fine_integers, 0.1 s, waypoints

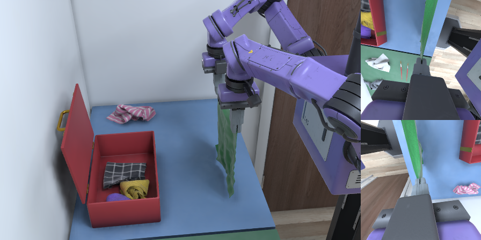R 370 -199 267, -5 0 -100, 100 3 -5, 2. L 362 30 284, -1 0 -100, -100 -3 1, 2. Base. Camera 560 856 890, -5 -82 -57, -100 7 -2
37044,-19919,26680,-21619,-22263,602,238,36221,2954,28425,22485,-21855,-95,189,0,0,0

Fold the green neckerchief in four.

37079,-19935,26687,-21748,-22221,554,172,36243,2981,28419,22491,-21851,-96,240,-9,0,1
